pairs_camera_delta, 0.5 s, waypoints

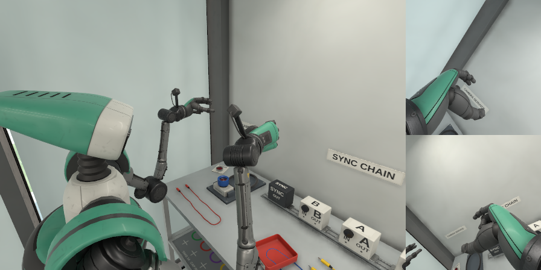R 166 -23 704, -8 -13 99, 96 -29 4, 48, tips 15 3 125, 15 89 126, 6 43 73, -10 40 66, -21 39 59. L 35 -133 1035, 98 9 18, 10 56 -82, 70, tips 15 -4 125, 24 -88 125, 6 -91 125, -10 -40 66, -21 -39 59. Base. Camera 714, -4 -93 -36

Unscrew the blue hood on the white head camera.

R: position x=+6 y=+101 z=+71 rotation rx=-16.5 ry=-4.3 rz=+2.1 grip=+3 thumb thumb_x=+0 thumb_y=-2 thumb_z=-1 index index_x=+0 index_y=+4 index_z=-1 middle middle_x=+0 middle_y=+0 middle_z=+1 ring ring_x=+0 ring_y=+0 ring_z=+1 little little_x=+0 little_y=+0 little_z=+1 | L: position x=+24 y=+92 z=+23 rotation rx=+10.4 ry=+5.5 rz=+30.4 grip=-2 thumb thumb_x=+0 thumb_y=-1 thumb_z=+0 index index_x=+0 index_y=-1 index_z=+0 middle middle_x=+0 middle_y=+3 middle_z=+0 ring ring_x=+0 ring_y=+0 ring_z=+0 little little_x=+0 little_y=+0 little_z=+0 | base forward=+0 left=+0 turn_left=+0.0
